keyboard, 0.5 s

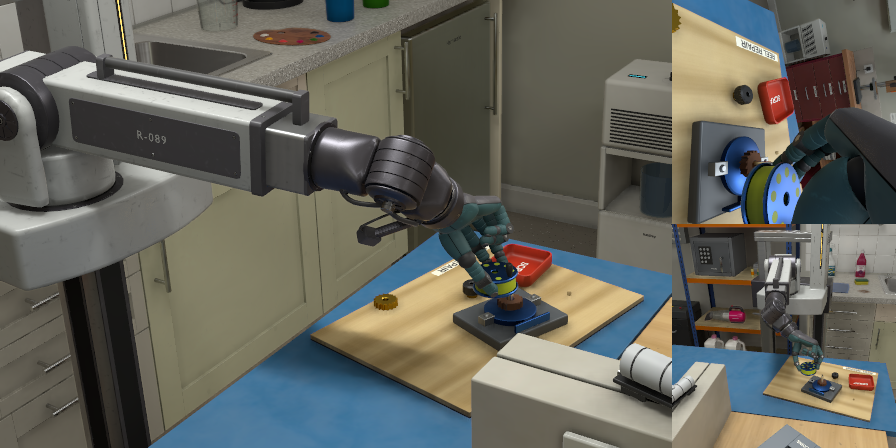R 165 644 1238, 51 85 -14, 26 1 97, 46, tips 15 15 122, 23 76 123, 6 76 123, -8 28 64, -17 31 57. Camera 751, -2 41 91, 100 6 0

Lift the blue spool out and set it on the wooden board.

> a39 f40 s64 e7 j1 x15
